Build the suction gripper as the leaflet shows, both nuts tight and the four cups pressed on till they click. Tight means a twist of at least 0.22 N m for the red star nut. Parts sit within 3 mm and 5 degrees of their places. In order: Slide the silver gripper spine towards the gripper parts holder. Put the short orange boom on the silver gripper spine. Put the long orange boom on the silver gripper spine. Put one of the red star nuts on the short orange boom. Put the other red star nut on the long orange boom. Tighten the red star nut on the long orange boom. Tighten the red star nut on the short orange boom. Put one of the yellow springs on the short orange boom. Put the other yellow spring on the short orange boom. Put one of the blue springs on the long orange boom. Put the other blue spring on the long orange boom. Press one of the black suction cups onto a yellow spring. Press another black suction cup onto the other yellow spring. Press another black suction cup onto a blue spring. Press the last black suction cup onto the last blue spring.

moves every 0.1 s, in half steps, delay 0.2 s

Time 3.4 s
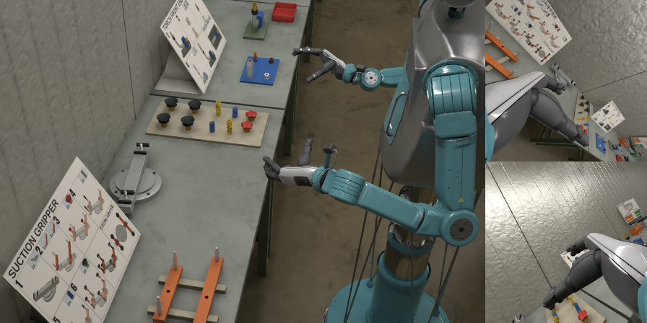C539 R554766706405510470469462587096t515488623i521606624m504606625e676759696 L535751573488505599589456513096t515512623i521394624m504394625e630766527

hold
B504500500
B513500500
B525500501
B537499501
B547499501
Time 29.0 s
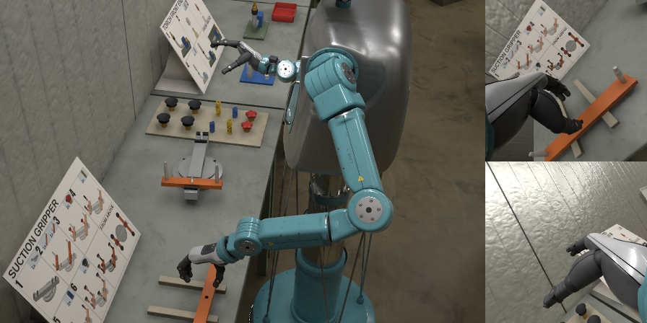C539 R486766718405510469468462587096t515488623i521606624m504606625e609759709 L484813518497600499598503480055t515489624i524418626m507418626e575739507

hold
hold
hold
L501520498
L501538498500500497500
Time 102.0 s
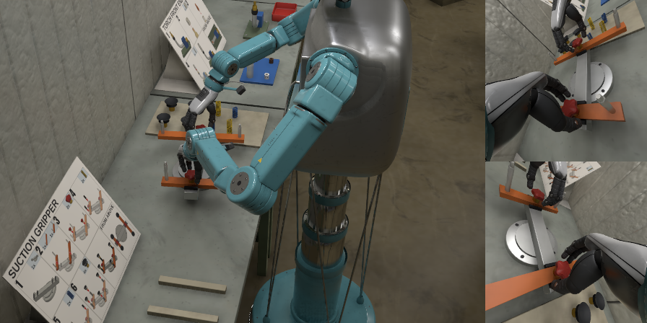C539 R473806674500600502430501428050t515514624i524580625m507579625e545744734 L469806617501600500565500424050t515486625i524421625m506421625e515750532

R498498499498404499500 L498500499499404502500
R500498497498400499500 L500500497499400502500
R500498497498394499500 L500500497498392499500
R500498497498414499500 L501502498498412499500e524528591
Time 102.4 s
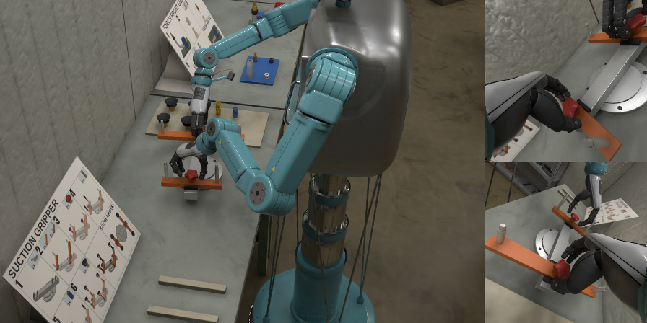C539 R473806674499600501493501400050t515514624i524580625m507579625e532739729 L468806617500600501599500484050t515486625i524421625m506421625e526762546

R500498497498456499500 L503502500497456500500
hold
hold
L502500501
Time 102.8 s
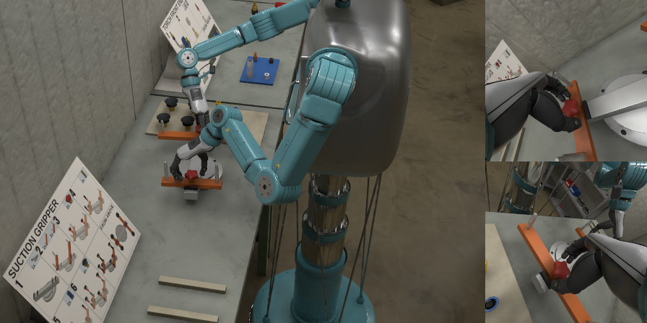C539 R473806674500600500532500405050t515514624i524580625m507579625e524738721 L469806616500600501597500524050t515486625i524421625m506421625e529766558

Rt500506500i500494500m500495500 Lt500494500i500506500m500506500
Rt500512500i500489500m500489500 Lt500489500i500511500m500511500
R500500500500504500500t500512500i500488500m500489500 L500500500500502500500t500488500i500512500m500512500
R502500501500506500500t500504500i499498500m500499500 L500500500500506500500t500495499i500502499m500502499
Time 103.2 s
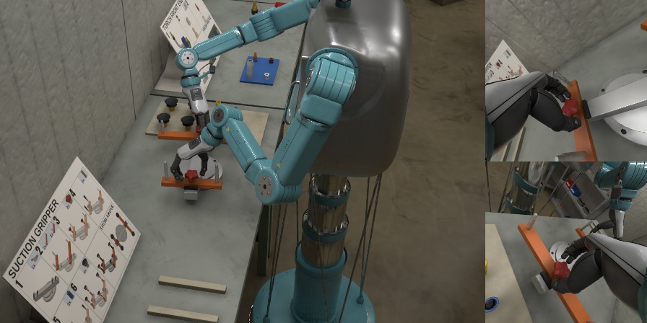C539 R473806674500600500531500405040t515519624i524574625m507574625e524738721 L469806616500600500597500523040t516481625i524426626m506426625e529766558

R500500500500510500500t501515496i499496498m499497498 L500500500500510500500t501484495i499507498m500506497
R500502500500514500500t503529490i498489496m499490495 L500502500500514500500t502470490i498513496m500512495
R501500498500538500500t505536486i498484495m499485494 L500500500500538500500t503464486i498518495m500517494
R500500497500574500500t505534487e551504551 L497500500500576500500
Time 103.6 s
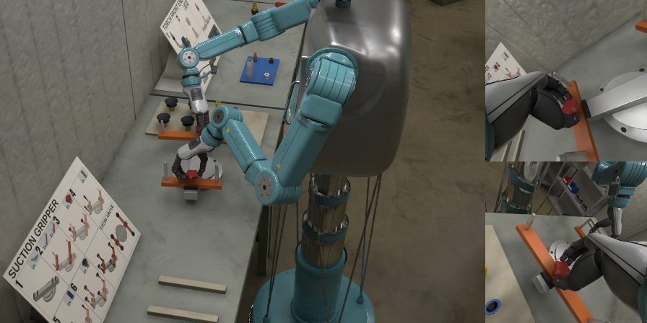C539 R473806674500600500524500403031t514524624i524570625m506570624e526738723 L469806617500600500599500517031t516476624i524430625m506430625e528766556

R500500497500598500500t505535486i498481495m500483494 L499500502500600500500t503464486i498519495m499518494
R500500497500604500500e570516544 L499498502502604501500i498518495e450444409
R500500497498602499500e573534521 L499500502503602500500t503466487i498516495m500516494
R501502498499598502500t504533488i497483496m500484495 L500500500501598498500t503469489i498514496m501514495
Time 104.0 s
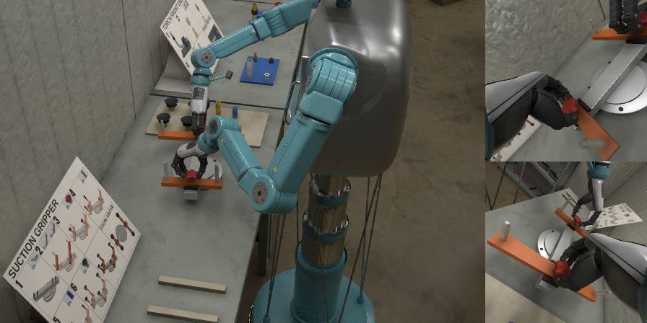C539 R473806674501600502454502411030t514525624i525569625m506569624e537740733 L469806617500600500585500447029t515476624i524431625m505431625e522758539

R500502500499594502500t504531489i497485496m500486495 L502500501501596498500t503471490i498512496m500512495
R500502500499592502500t504529490i497486496m499486496 L502500501501594498500t503473492i498512497m500512496
R500502500500592500500t504527491i498487496m499487496 L500500500501592498500t503475492i498511497m500511496
R499502502502594501500t504525492m500488496 L500500500500590500500
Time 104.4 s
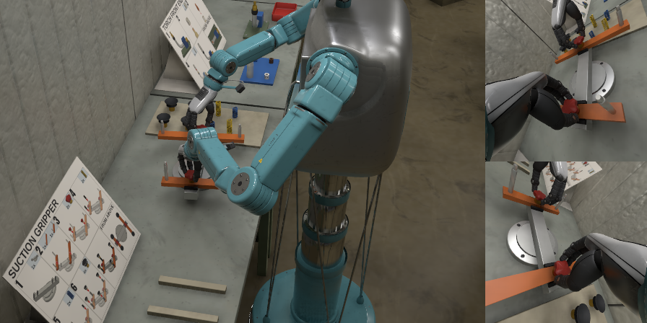C539 R473806674500600500412500452030t514524624i524569625m506570624e549749731 L469806617500600500538500408030t515476624i524431625m506431625e508744531

R499502502502594501500t504524493i498488497m500489496 L500500500500592500500i498511497
R499502502502596501500t504523493 L502500501500596500500
R500502503500602500500 L502500501501602498500
R500502503500598500500 L502498501501598498500t502473492i498513497m500513496
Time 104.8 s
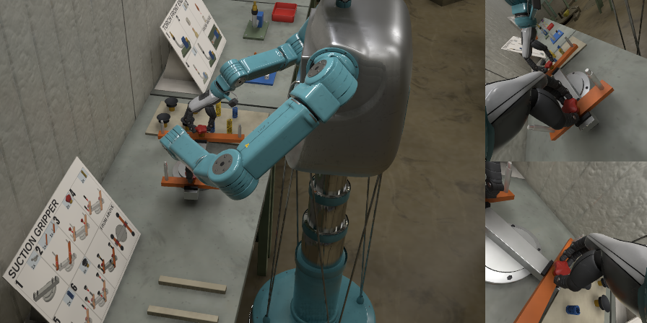C539 R472806674500600500404500527030t515524624i524570625m506569624e554761716 L469806616500600500463500407030t516476624i524430625m506430625e499738539

R500502503503562500500t503527491i498486496m500488496 L502498501500562500500
R502500501503524500500
Rt503528491
L502498501500500500500t501474492m500512496
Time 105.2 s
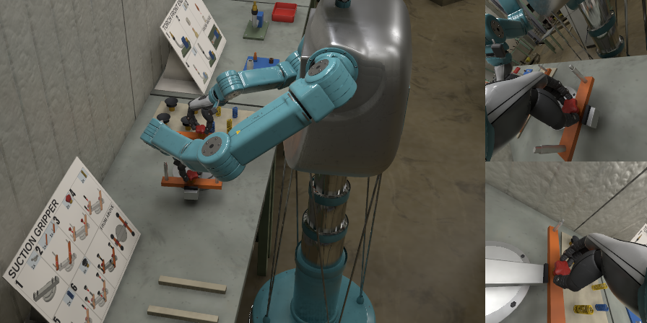C539 R472806674499600500420499560030t515524624i524570625m505569624e553766701 L469806617500600500432500427030t516476624i524431625m506431625e494737551

hold
Rt501521494i499489497m501491497 Lt501476492i498511497m500511496
Rt501514497i499493499m501494499 Lt500483495i499508498m500508497
Rt500504500i500498500m500498500 Lt500495499i500502499m500502499
R500502503500498500500t500499500i499500500m499500500 L502500501500498500500t500501500i500499500m500499500
R500502500500496500500i499501500m499501500 L502500501500496500500t500501500i500498500m500498500
R502502501500492500500t500499500i499502500m500502500 L500500500500492500500t500501500i500498500m500498500
R502502501500488500500t500499500i500503500m500503500 L500500500500486500500t500501500i500497500m500497500
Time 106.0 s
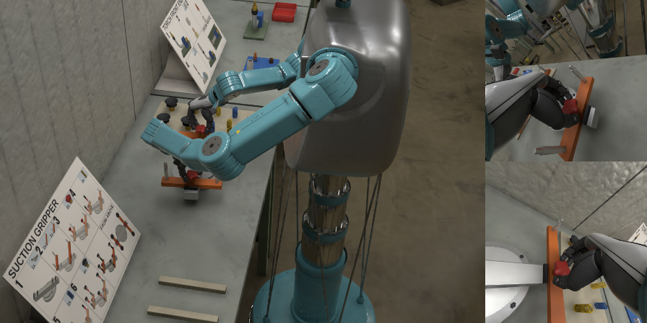C539 R472806674499600500420499559034t516521624i524571625m505570625e553766702 L469806617500600500433500426034t516479625i524429625m506430625e494737550

R500500500500476500500t499493500i500506500m500507500 L500500500500474500500t500505500i500494500m500494500
R498500499500440500500t499492500i500509500m500507500 L500500500500440500500t500509500i500492500m500493500e518502445
R498500499500408500500t500494500i500505500m501505500 L498500499500408500500t500507500i500495500m501494500
R500498500498396499500t500498500 L501500498500396500500t500503500
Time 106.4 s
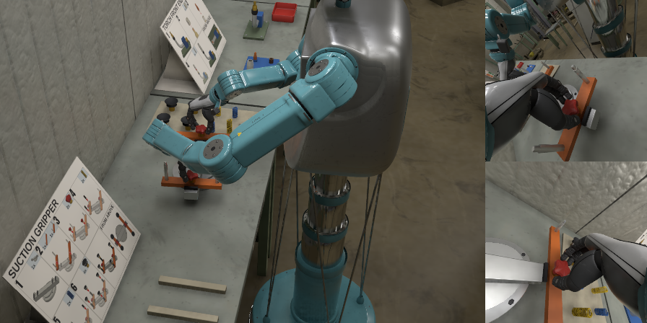C539 R472806674500600500412499547043t515518625i524576626m505575625e554764708 L469806617500600500446500416042t516482625i524425625m506425625e496738544

R500498500498396499500 L502500501500398500500t500499500e552528442
R500498500498400499500m500501500 L502500501503402500500e560544464
R501500498498406499500 L498500499502406501500
R500498500497408500500 L497498500502408501500
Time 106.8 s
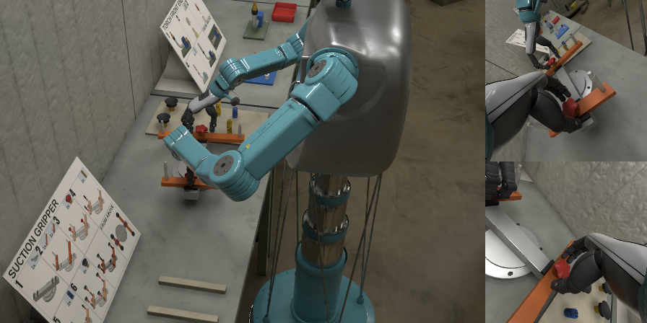C539 R473807674500600501406501466050t515514625i524580626m506579625e552753727 L469806617501600499524499403050t516486625i524421625m507420625e506743532

R500498500497408500500 L499500502502406501500
R497498503498408499500e439450512 L497500500499406502500
R497498500498406499500 L498500499499404502500
R498496499497404500500 L498500499499402502500
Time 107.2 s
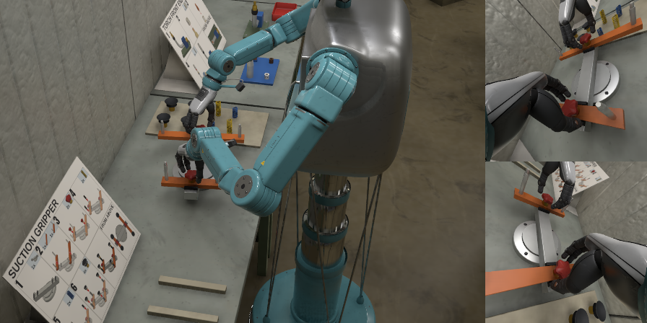C539 R473807674500600502448501415050t515514625i524580626m506579625e541742734 L469806617501600500580500440050t516486625i524421625m507420625e518754535

R500498497497398500500 L498502499499398502500
R500498497498394499500 L501502498497396500500
R500498497498424499500 L501500498497426500500
R500498497501468498500 L501500498497468500500
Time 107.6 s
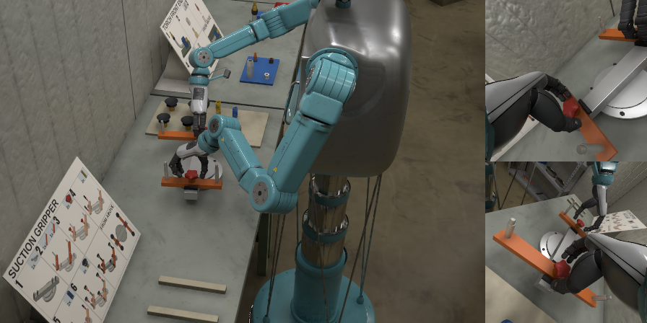C539 R473806674499600500518500402050t515514625i524580626m506579625e527739724 L469806617500600501600500509050t516486625i524421625m507420625e528765554

L503500500497492500500
hold
hold
hold
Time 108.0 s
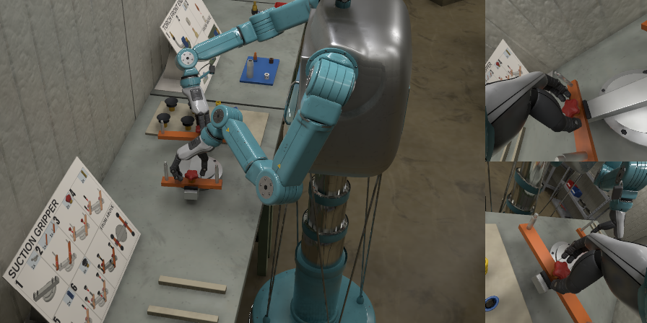C539 R473806674500600500532500405050t515514625i524580626m506579625e524738721 L469806616500600500597500524050t516486625i524421625m507420625e529766558

hold
Rt500505500i500495500m500496500 L500500500500502500500t500495500i500504500m500505500
R500500500500502500500t500510500i500490500m500490500 Lt500490500i500510500m500510500
R500500500500504500500t500512500i500488500m500488500 L497500500500504500500t499488500i500512500m500512500
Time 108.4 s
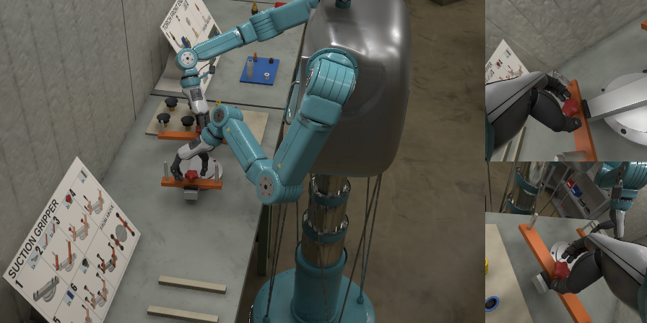C539 R473806674500600500532500405049t515515625i524579626m506579625e524738721 L469806616500600500597500523048t516485625i524422625m507421625e529766558

R500500500500508500500t500503500i500498500m500499500 L497500500500508500500t500496499i500501500m500502499
R500500500500512500500t501513497i499495499m500497499 L500500500500512500500t501485496i499505498m500506497
R500500500500522500500t503527491i498489496m500491495 L501502498500522500500t503470490i498511497m499512495
R500502500500556500500t504536486i498483495m499485494 L500500500500556500500t502472491i498513497e481480438
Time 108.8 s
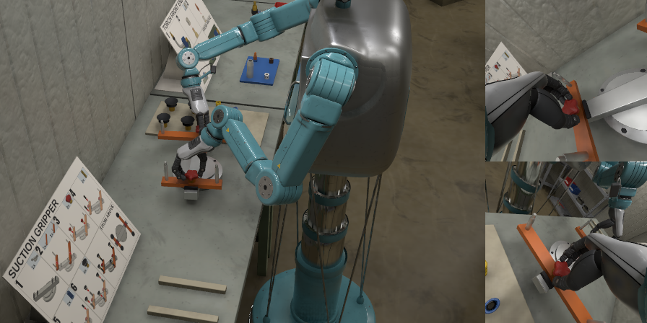C539 R473806674500600501525501403033t515523624i524570625m506571625e525738722 L469806617500600500599500516032t516476624i524430625m506429624e529766557

R500500497500590500500 L499500502500590500500i498511497
R501500498500606500500t504536486i498480494m500483494 L499500502500606500500t502471490i498513497m500513496
R500500497499606502500e576526533 L499500502503608500500t503466486i498516495m500515494
R500500497499604502500t505534487i497481495e584558498 L500500500501608498500
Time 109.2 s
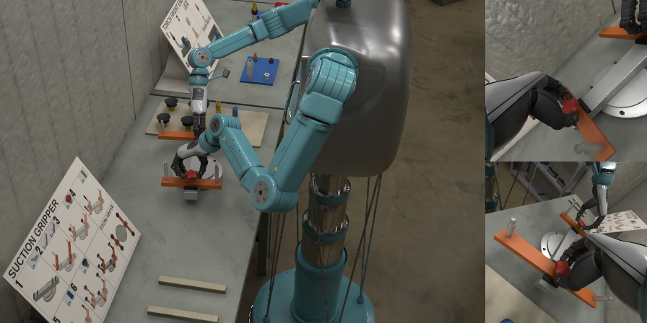C539 R473806674501600502471502404030t514525624i524570625m506570624e536740732 L469806617500600499593500463030t516476624i523430625m505430624e523760542

R498500499499606502500t505532488i497484495m499485495e579572472 L500500500501606498500t503467487
R498502499499604502500t506529490i497486496m499487496 L499500502501602498500i499515496m501515495
R499500502500598503500t505527491i498487496m499488496 L499500502501596498500t502468488m501514495
R499500502502594501500t505525492m500489497 L499500502501594498500
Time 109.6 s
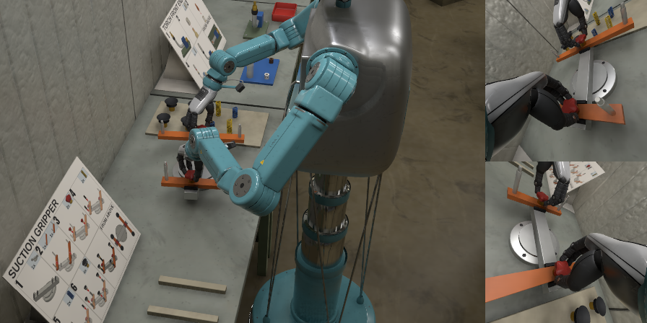C539 R473806674501600500413501451030t513524624i524569625m506570624e551753728 L469806617500600499541499409030t516475624i524431625m505430624e509745531

R499502502500594500500t504524493i498487497 L499500502501594498500t502470489i498513496m500513495
R499502502500596500500 L500498503502594501500t502471490m500513496
R499502502503600500500 L500500503500602500500t501472491i498512497
R500502503503600500500e475522410 L500498503501602498500t501473491m500512496
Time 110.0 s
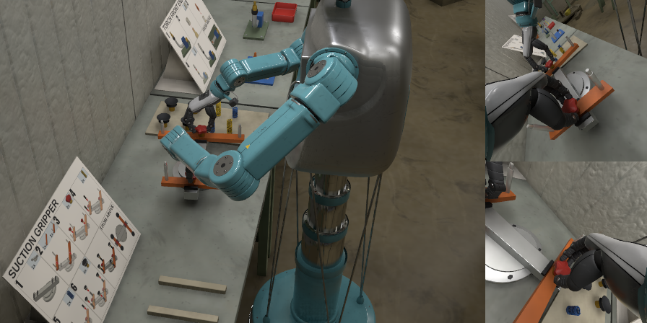C539 R472806674500600499403500526030t515524624i524569625m506570625e557764712 L469806616499600500465500406030t516475624i524431625m506430625e499739539

R500502503503566500500 L503498503501566498500
R500500503503526500500 L503498503500526500500
hold
hold
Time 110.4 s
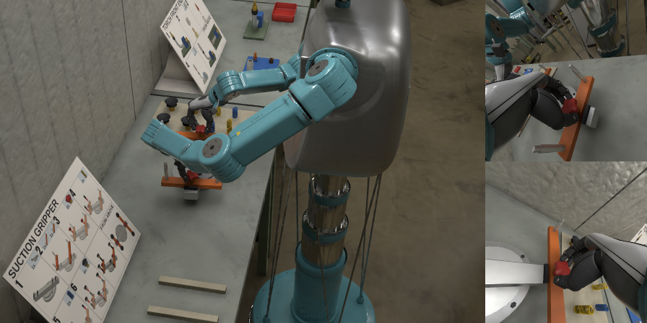C539 R472806674499600500420499560030t515524624i524569625m506569625e554767699 L469806616500600501432500427030t515475624i524431625m506430625e494738550

Rt502519495i499491498m500493498 Lt501479494i498509498m500509497
R502502501500498500500t501507499i500497499m500497499 L502498504498498499500t500493498i499503499m500503499
R502502501500496500500t500499500i500501500m500501500 L500498503500496500500t500501500i500499500m500499500
R502502501501492498500t500499500i500501500m500501500 L502498501500492500500t500501500
R502502501501488498500t499498500i499502500m500502500 L502498501500488500500t500501500i500498500m500498500
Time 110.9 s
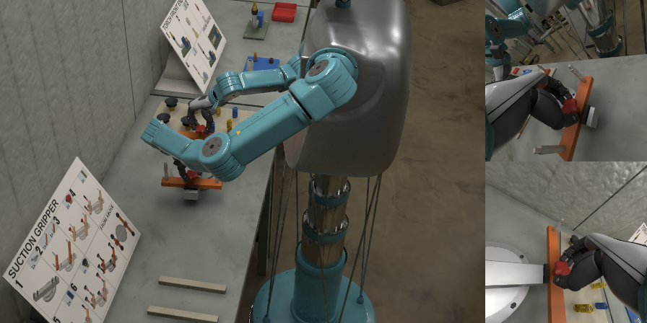C539 R472806674499600500420499560032t515523624i524570625m506570625e554767699 L469806617500600500433500426032t515477624i524430625m506429625e494738550

R500500500500478500500t499498500i499502500m500502500 L499500502500478500500t500501500i500497500m500497500e504498480
R500500500498444499500t499494500i499505500m500506500e509484566 L500500500500450500500t501505500i500494500m500494500
R500500500498412499500t500493500i500508500m500508500 L500500500500422500500t501508500i500492500m500493500
R500500500500396500500i500506500m501507500 L501500498500410500500t500507500m500496500
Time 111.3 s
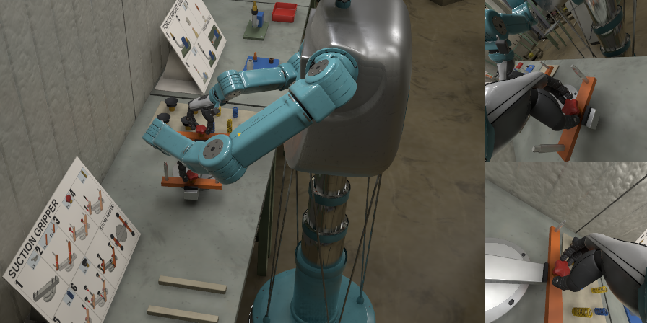C539 R472806674500600501409500541039t515519625i523573626m506574625e555765706 L469806617500600500449500414039t515480624i524426625m506425625e496738545

R501498498499394502500m501503500 L500500500501408498500t500503500i499498500
R501498498497392500500t500499500 L502500501503408500500e554534456
R500500500498392499500 L502502501503406500500e570558474
R499498502498396499500 L498502499500408500500
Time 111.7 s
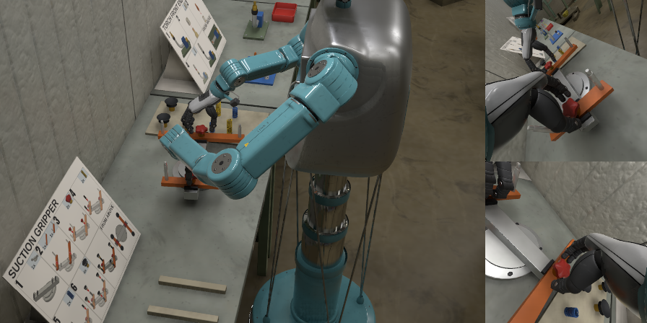C539 R473807674500600501406500465050t515514625i523579626m507580625e553755726 L469806617500600500513500401050t515486624i524421625m506421625e504741533

R499496502498402499500 L498500499500412500500
R496498502498404499500t500501500 L498500499500414500500
R497498500497402500500 L498502499500412500500
R500496497496398499500 L498502499499410502500
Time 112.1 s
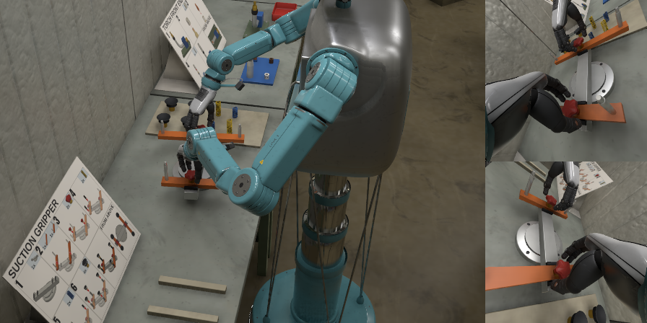C539 R473807674500600502446502416051t515514625i523579626m507580625e541743733 L469806617501600500565500424050t515486624i523421625m506421625e517753534

R500498497498394499500 L500502497497406500500
R500498497498412499500 L500502497497404500500
R500498497498452499500 L501502498497404500500
L503502500497420500500e516518579
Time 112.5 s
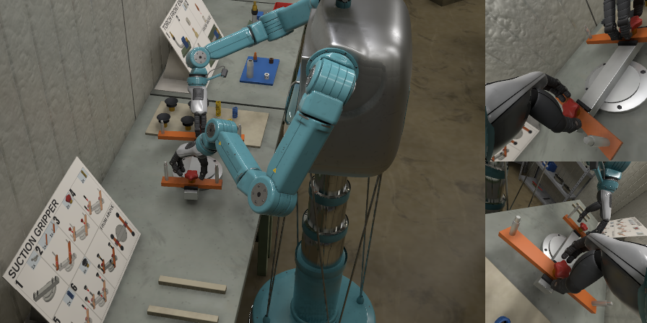C539 R473806674499600500516500401050t515514625i523579626m507580625e527740723 L468806617500600501598500480050t515486624i523421625m506421625e527764548

L504502501498456499500
L501502498
hold
hold
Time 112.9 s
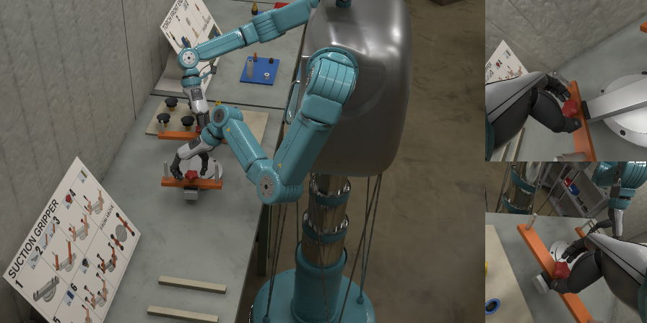C539 R473806674500600500529500404050t515514625i523579626m507580625e525739721 L469806617500600501597500525050t515486624i523421625m506421625e529766559

hold
Rt500502500i500498500m500498500 Lt500497500i500502500m500502500
R500500500502502501500t500508500i500492500m500492500 L500500500500502500500t500491500i500507500m500507500
R500500500502504501500t500512500i500488500m500488500 L500500500500506500500t500487500i500511500m500511500
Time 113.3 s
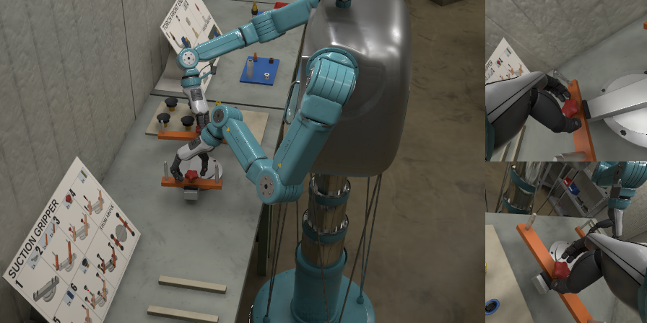C539 R473806674500600500529500404050t515514625i523579626m507580625e525739721 L469806617500600501597500525050t515486624i523421625m506421625e529766559

R500500500500508500500t500508500i500492500m500492500 L500500500500508500500i500510500m500511500
R500500500498512499500t501508498i500497499m499498499 L500500500500512500500t500493499i500502500m500502499
R500500500500516500500t502522493i499492497m499493496e509498515 L500500500500522500500t502479494i499507498m500507497
R500500500500518500500t504535487i498485495m499487494 L500500500500550500500t503466487i498514496m499513494
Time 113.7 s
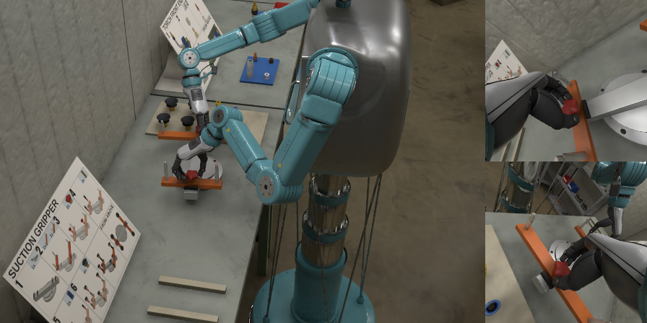C539 R473806674500600500524500403034t515521625i524570626m507570625e526740722 L469806617500600501598500521033t515478625i524430625m506430626e529766557

R500498497500518500500t505535487i498484495m500486495 L499500502500580500500t503465486i498516495m499515494
R500498497500516500500t505536486i498481494m500483494 L497500500500594500500t503464485i498519494m500518493e459456411
R500498497500516500500 L497498500502598501500t503465486
R500498497498516499500i497482495 L499498502502598501500i498518495
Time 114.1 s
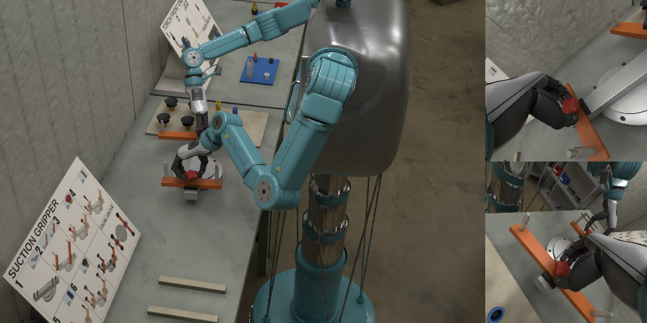C539 R473807674500600501512501401030t514524624i524570625m506570624e529740725 L469807617500600500598500478030t516475624i524430625m505430624e524761543

R500498497497516500500t505534487i497483495m499485495 L499498502501598498500t503466487m500517494
R500498497499516502500t505533488i497484496m499486495 L500498503501596498500t503468488i497516496m500516495
R498498499500516500500t505530490i498486496m500487496 L500498503503594500500t503471489i498514496m500515495
R498498499500516500500t505529490m500488496 L499500502503594500500t503472491i498513497m500514496
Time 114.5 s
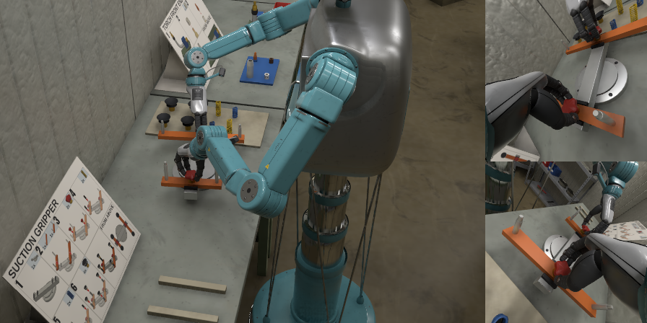C539 R473807674500600500501500400030t514524624i524569625m506569624e531740727 L469807617500600499560499420030t515475624i524431625m506430625e512748532

R498498499499516502500t504527491i498487496m500489496 L499500502500594500500t502475492i498512497m500513496
R500498497499516502500t503526492i498487497 L502500501500594500500m500512496
R500498497500516500500i498488497m500490497 L502500501500594500500t501476493i498511497m500511496
R498498499500512500500 L502498501501566498500
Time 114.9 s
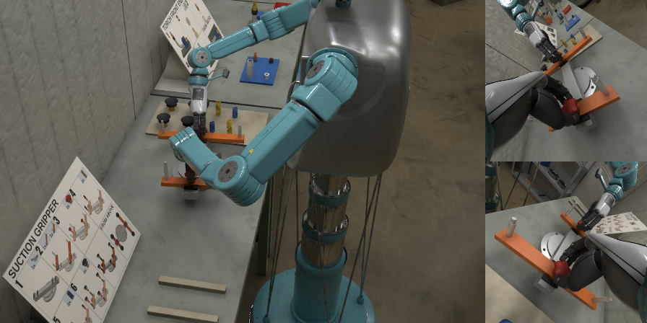C539 R473806674500600500489500401030t515524624i524569625m506569624e534741729 L469807617499600499495499400030t516476624i524430625m506430625e501739536

Rt504525493 L503498503501530498500
Lt498474492i499512497m500511496
Lt498473491i499513497m500512496
R500498500500504500500 L504498501498502499500
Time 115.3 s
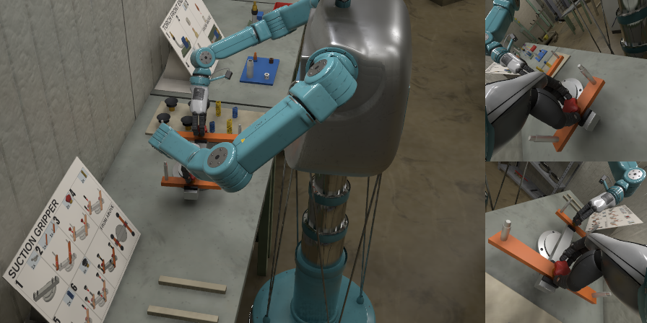C539 R473806674500600501482500402031t515523624i524569625m506569625e535741730 L469806617500600501458501409030t519476624i524430625m506431625e498739542

R500500500500534500500 L504500501498534499500
R500500500500568500500 L504500501500570500500
R500498500499560502500t503526492 L504498501500562500500t496474492
R500498500497528500500 L504498501498530499500
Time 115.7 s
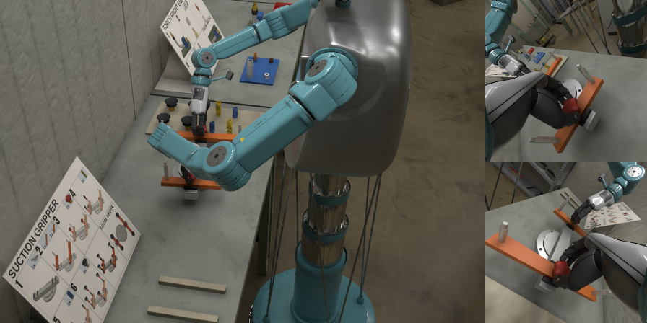C539 R473806674500600501466501406031t515523624i524569625m506569625e539741733 L469807617500600501445500417030t519476624i524431625m506431625e495738549

hold
R498498499500502500500 Lt492475492i498512497m501510496
hold
hold
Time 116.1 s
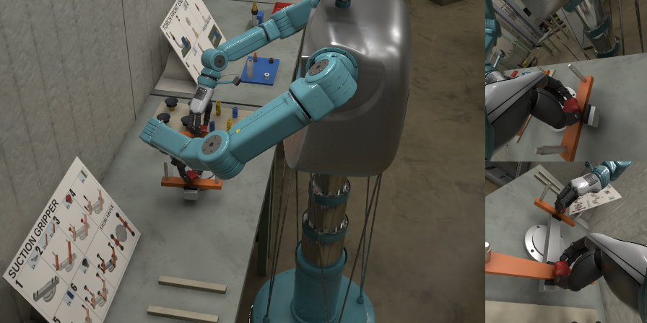C539 R473806674500600500448500414030t514524624i525569625m506569625e541742734 L468806617500600501429501429030t521476624i524431625m505432625e494737552

R498500499500524500500 L504500498500526500500
R497500500500544500500 L506498499500546500500t491476492i499511497m501509496
R499498502500534500500t506526492i497487496 L506498499497538500500
R497498500500514500500 Lt490475492
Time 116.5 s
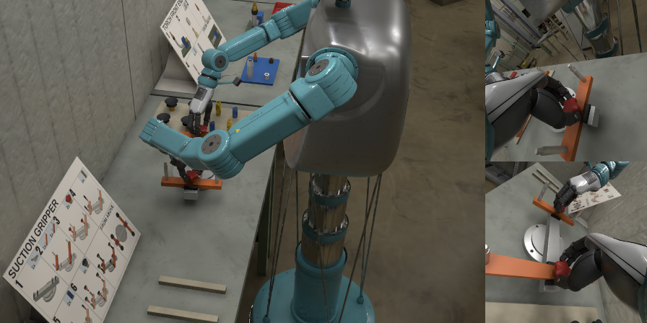C539 R473806674500600500436500423030t513524624i525569625m506569625e543743734 L469806617500600501420500441030t520476624i524431625m505432625e492737556

hold
Lt489475491i499512496m502510496
R499500502502504501500t508527492m500489496
R499500502502518501500 Lt488474491i499512497
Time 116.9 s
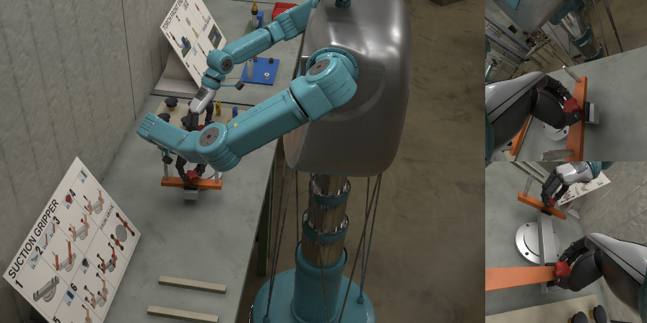C539 R473806674500600500432500427031t513524624i524569625m506569625e544744734 L469806617500600500416500445030t520476624i524431625m505432625e492736558

R499500502500532500500 Lt488472490m501511496
R499498502500526500500 Lt488471490i498513497
Lt487472490
hold
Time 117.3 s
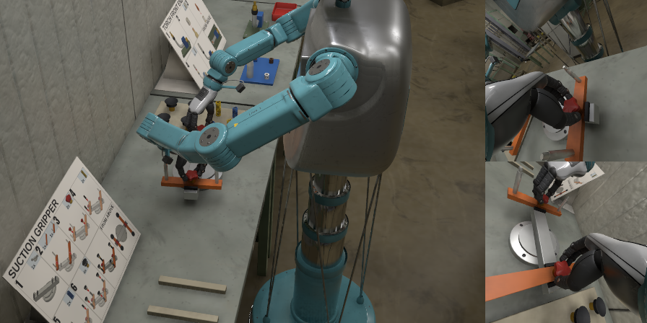C539 R473806674500600500422500438031t513524624i524569625m507570625e547746733 L469806617499600500416500445030t520476624i524431625m505431625e492736558

Rt510527491 Lt487473490
Rt508520494i498490497m499491497 Lt495480494i499509498m501508497
Rt503507499i499497499m500497499 Lt496493498i500503499m501503499
Rt500499500i500501500m500501500 L504496498t500501500i500499500m500499500
Rt500499500i500501500m500501500 Lt499501500i500499500m500498500
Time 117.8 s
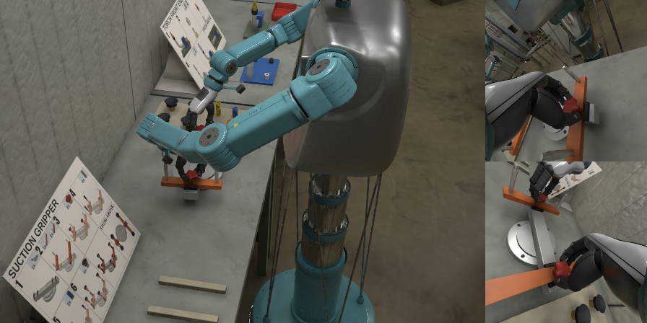C539 R473806674500600500421500438032t513523624i525570625m507570625e547746733 L469806617500600500416500446031t521477624i524430625m505431625e492736558

R499498502t500499500i500502500m500502500 Lt499501500i500498500m500498500
Rt500498500i499502500m500502500 Lt499501500i500497500m500498500
R500496500t501494500i499505500m500505500 L500496500t499505500i500494500m500495500
R502480501502498501500t502491500i499510500m500508500 L498480499502498501500t497509500i500491500m501490500
